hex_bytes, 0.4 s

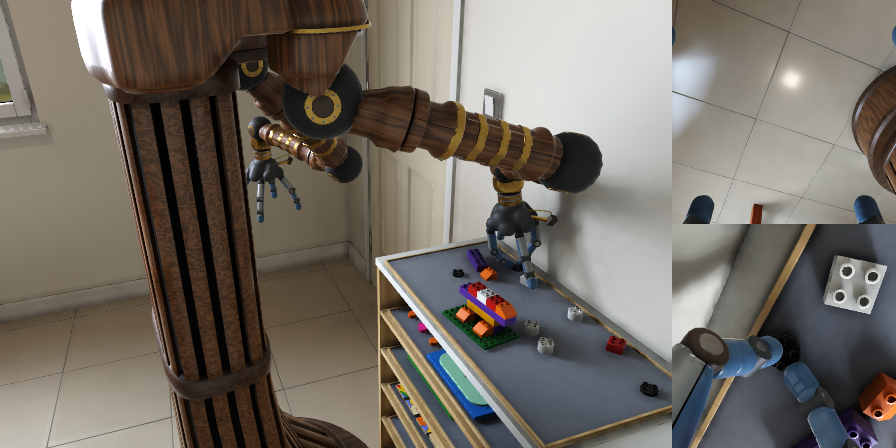R 457 736 1302, 17 99 0, -99 17 -2, 10, tips 0 -16 178, 135 0 167, 0 14 177, -137 0 165. L -277 753 1807, 0 100 -1, 99 0 -11, 195, tips 0 110 179, 110 0 179, 0 -110 179, -110 0 179. Base. Camera 767, -2 42 91, 100 4 0

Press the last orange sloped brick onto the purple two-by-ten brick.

8388157B4800800800FFF8008008007D680081A80080080084080082B800800800800800800000800800800800800800800800800800800800800800800
